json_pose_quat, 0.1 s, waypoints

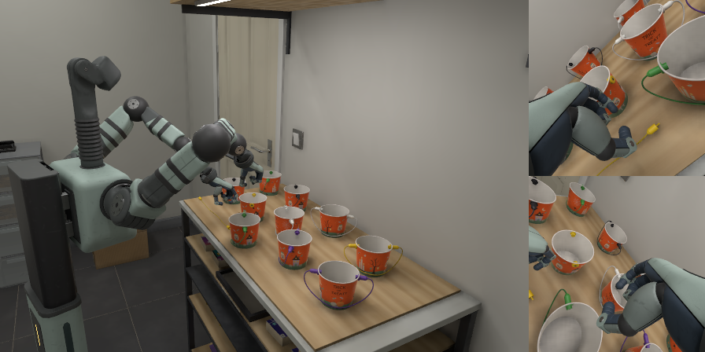R 501 -193 213, 0 17 -99, 100 0 0, 14, tips 14 21 90, 14 58 92, 6 37 62, -9 33 55. L 497 -66 101, -5 -17 -98, -96 28 0, 14, tips 14 -21 91, 14 -58 92, 6 -36 62, -8 -34 55. Base. Camera -340 -1141 677, 66 68 -32, 73 -69 2
{"right": {"position": [0.501, -0.193, 0.213], "rotation": [0.062, -0.706, -0.703, -0.060], "gripper": 0.014, "thumb": [0.014, 0.021, 0.090], "index": [0.014, 0.058, 0.092], "middle": [0.006, 0.037, 0.062], "ring": [-0.009, 0.033, 0.055]}, "left": {"position": [0.497, -0.066, 0.101], "rotation": [0.069, 0.598, -0.797, 0.053], "gripper": 0.014, "thumb": [0.014, -0.021, 0.091], "index": [0.014, -0.058, 0.092], "middle": [0.006, -0.036, 0.062], "ring": [-0.008, -0.034, 0.055]}, "base": [0.000, 0.000, 0.000]}

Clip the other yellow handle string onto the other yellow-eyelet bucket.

{"right": {"rotation": [0.061, -0.708, -0.702, -0.059], "gripper": 0.015, "thumb": [0.014, 0.020, 0.091], "middle": [0.006, 0.036, 0.062]}, "left": {"position": [0.497, -0.078, 0.045], "rotation": [0.070, 0.601, -0.794, 0.053], "thumb": [0.013, -0.020, 0.091], "index": [0.014, -0.059, 0.091]}}
